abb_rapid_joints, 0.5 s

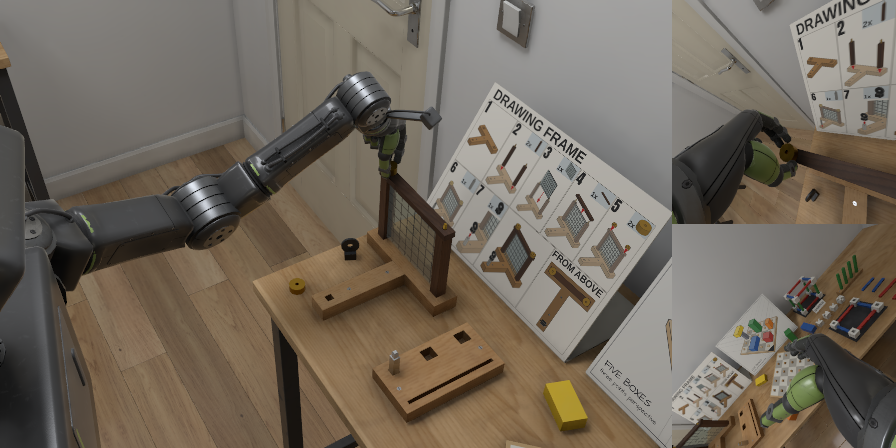R joints 9 72 9 131 -114 56 -68, 470 -267 349, 46 81 -37, 78 -57 -27, 96, tips 15 -12 123, 21 106 124, 4 106 125, -13 107 122, -28 104 102. L joints 59 27 -11 61 2 -91 41, 637 462 198, 1 -2 -100, -62 -79 1, 29, tips 16 -26 124, 24 -70 125, 6 -69 125, -10 -40 64, -21 -39 58. Torso joints 443. Base. Camera 199 -535 1052, 24 70 -68, 94 -33 -1
T_ROB_R: MoveAbsJ [9.1,72.2,9.2,130.5,-113.8,55.7,-68.5], vmax, fine, tool0;
T_ROB_R: g_MoveTo 96.0;
T_ROB_R: Set_thumb [14.9,-12.0,123.1];
T_ROB_R: Set_index [21.1,105.6,124.2];
T_ROB_R: Set_middle [3.9,106.3,125.3];
T_ROB_R: Set_ring [-12.5,106.7,121.6];
T_ROB_R: Set_little [-28.1,104.4,102.2];
T_ROB_L: MoveAbsJ [59.0,27.4,-11.2,61.0,1.6,-90.9,40.9], vmax, fine, tool0;
T_ROB_L: g_MoveTo 28.7;
T_ROB_L: Set_thumb [15.9,-25.7,123.9];
T_ROB_L: Set_index [23.6,-69.7,125.1];
T_ROB_L: Set_middle [6.4,-69.1,125.0];
T_ROB_L: Set_ring [-9.8,-39.7,64.3];
T_ROB_L: Set_little [-21.4,-39.2,57.7];
Set_torso [442.6];
Set_base [0.0,0.0,0.0];

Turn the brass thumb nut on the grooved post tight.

T_ROB_R: MoveAbsJ [8.8,72.2,9.6,130.8,-113.8,55.9,-68.4], vmax, fine, tool0;
T_ROB_L: MoveAbsJ [63.0,23.8,-12.4,54.2,-7.6,-95.2,53.6], vmax, fine, tool0;
T_ROB_L: g_MoveTo 8.6;
T_ROB_L: Set_thumb [16.5,-41.0,120.1];
T_ROB_L: Set_index [22.7,-62.9,124.1];
T_ROB_L: Set_middle [5.9,-60.8,123.0];
T_ROB_L: Set_ring [-9.9,-39.9,63.1];
T_ROB_L: Set_little [-21.0,-39.0,56.9];
